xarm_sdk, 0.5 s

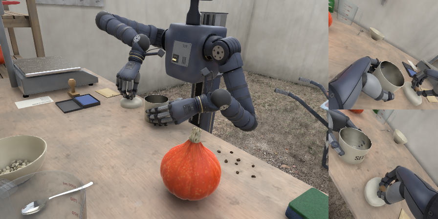R 469 79 41, 0 0 -100, 91 42 0, 11, tips 16 32 124, 21 58 125, 4 59 126, -12 54 122, -28 55 109. L 467 245 44, 24 -91 -34, -97 -26 -1, 78, tips 16 0 125, 21 -93 126, 4 -94 125, -12 -92 122, -27 -91 109. Camera 924 786 365, -61 -68 -42, -76 65 4
right.set_servo_cartesian([469.1, 78.9, 40.9, -179.9, 0.2, 114.8])
right.set_gripper_position(101)
right.move_thumb(15.7, 32.1, 124.2)
right.move_index(20.8, 58.2, 125.2)
right.move_middle(3.9, 58.8, 125.5)
right.move_ring(-12.4, 53.8, 121.9)
right.move_little(-27.6, 55.2, 109.2)
left.set_servo_cartesian([467.4, 245.5, 43.7, -179.1, -69.9, -75.9])
left.set_gripper_position(694)
left.move_thumb(16.1, -0.3, 124.7)
left.move_index(21.1, -93.4, 125.6)
left.move_middle(4.2, -94.1, 125.3)
left.move_ring(-12.2, -92.4, 121.9)
left.move_little(-27.5, -90.9, 108.6)

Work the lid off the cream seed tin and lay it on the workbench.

right.set_servo_cartesian([469.1, 79.0, 41.6, -179.7, 0.2, 114.8])
right.set_gripper_position(120)
right.move_thumb(15.6, 30.9, 124.2)
right.move_index(21.0, 60.1, 125.1)
right.move_middle(4.3, 60.9, 125.5)
right.move_ring(-12.4, 55.8, 121.9)
right.move_little(-27.6, 57.2, 109.2)
left.set_servo_cartesian([467.5, 247.4, 44.6, -179.8, -69.9, -75.2])
left.set_gripper_position(710)
left.move_thumb(15.9, 1.9, 124.7)
left.move_index(21.2, -94.7, 125.6)
left.move_middle(4.2, -95.2, 125.4)
left.move_ring(-12.3, -93.7, 121.7)
left.move_little(-27.5, -91.9, 107.6)
